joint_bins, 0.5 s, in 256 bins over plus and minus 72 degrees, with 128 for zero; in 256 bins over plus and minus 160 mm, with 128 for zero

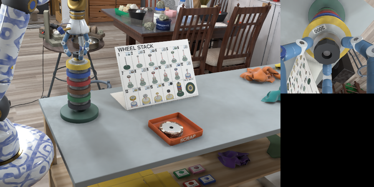R joints -29 17 40 86 -10 82 -45, 273 386 283, -1 0 -100, -42 91 0, 54, tips 0 -35 147, 30 17 147, -30 17 146. Torso joints 532. Base. Camera 477 -881 732, 4 90 -44, 100 -2 6

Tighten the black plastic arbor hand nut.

143 133 150 128 119 130 28 66 128 134 128 122 124 128 134 125 128 128 128 128 128
